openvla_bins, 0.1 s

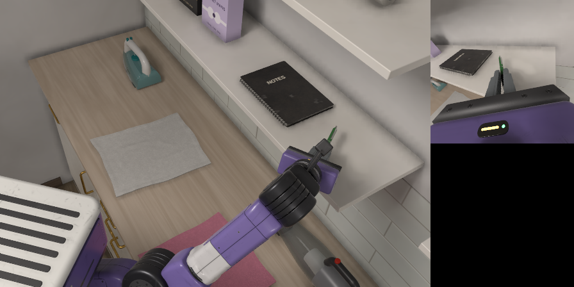R 236 16 1009, 43 -30 85, 87 37 -31, 9. Camera 1292, 4 -69 -73

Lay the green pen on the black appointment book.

126 122 134 128 128 128 0
